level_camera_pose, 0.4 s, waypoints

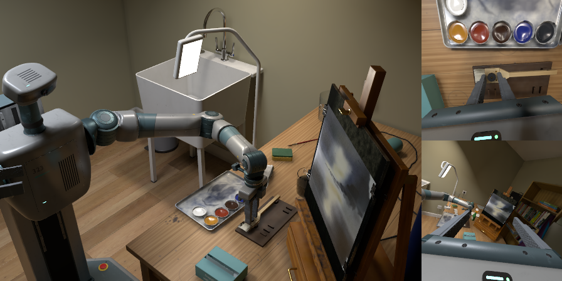R -419 549 697, 91 7 42, 42 -33 -85, 128. L 145 1099 1156, 0 100 0, 58 0 81, 33. Base. Camera 1147, 0 54 84, 100 1 0
R395637424591507542542467415128 L536775539500600500558500581033 B500500500

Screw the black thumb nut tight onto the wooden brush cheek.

R395637424591507542541467415128 L536775539500600500465500594033
